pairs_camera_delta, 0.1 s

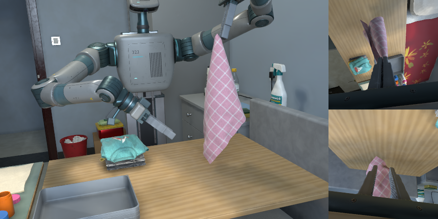R 19 84 1072, 76 57 29, -21 -21 96, 32. L 204 -254 1045, -24 97 -2, 26 4 -97, 2. Base. Camera 478, -5 -97 -23

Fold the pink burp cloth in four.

L: position x=+0 y=+0 z=+0 grip=+2 | base forward=+0 left=+0 turn_left=+0.0
